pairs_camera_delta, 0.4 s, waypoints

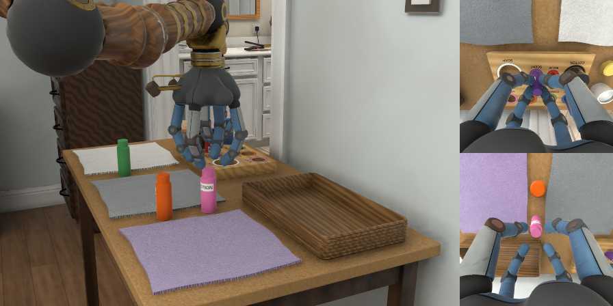R -45 5 1039, 0 96 27, 35 -26 90, 53, tips 0 -37 179, 36 0 179, 0 36 179, -37 0 179. L -40 -46 1357, 1 96 28, -94 -9 34, 17, tips 0 20 178, 18 0 178, 0 -17 179, -19 0 179. Base. Camera 408, 0 -96 -27

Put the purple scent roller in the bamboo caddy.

R: rotation rx=-0.1 ry=+0.0 rz=+0.0 grip=-1 thumb thumb_x=+0 thumb_y=+0 thumb_z=+0 index index_x=+0 index_y=+0 index_z=+0 middle middle_x=+0 middle_y=+0 middle_z=+0 ring ring_x=+0 ring_y=+0 ring_z=+0 | L: position x=+0 y=+10 z=+3 grip=-15 thumb thumb_x=+0 thumb_y=-9 thumb_z=-5 index index_x=-14 index_y=+0 index_z=-8 middle middle_x=-1 middle_y=+14 middle_z=-8 ring ring_x=+14 ring_y=+0 ring_z=-8 | base forward=+0 left=+0 turn_left=+0.0
